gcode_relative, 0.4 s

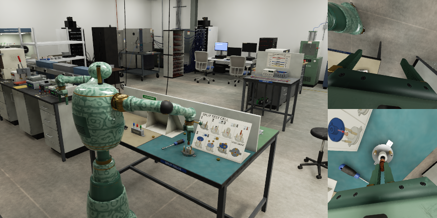R 409 -537 1025, -1 0 -100, -70 -71 1, 11. L 31 598 1187, 0 0 -100, 0 100 0, 110. Base. Camera -1017 -1528 1839, 72 62 -31, 65 -76 -1

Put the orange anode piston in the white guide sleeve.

T1 G91 G1 X-0.5 Y0.0 Z-6.0 A0.0 B0.0 C0.0 S6.5
